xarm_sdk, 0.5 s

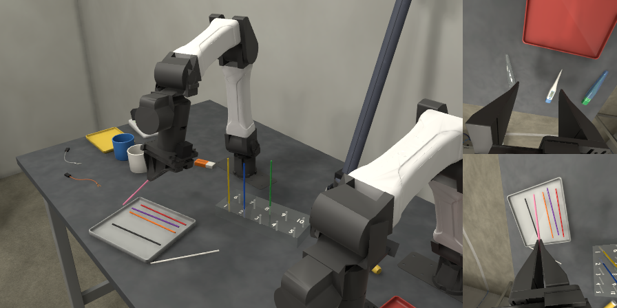R 391 -252 144, 20 -8 -98, -97 -18 -19, 3. L 399 296 109, -5 -1 -100, 5 100 -2, 75. Camera 822 521 655, -58 -67 -47, -75 66 -2
right.set_servo_cartesian([390.7, -252.1, 143.9, -169.1, -6.5, -80.7])
right.set_gripper_position(30)
left.set_servo_cartesian([398.7, 296.4, 108.8, -179.0, -2.8, 177.0])
left.set_gripper_position(850)

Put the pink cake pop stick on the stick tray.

right.set_servo_cartesian([395.6, -254.6, 118.4, -169.2, -6.1, -80.3])
right.set_gripper_position(23)
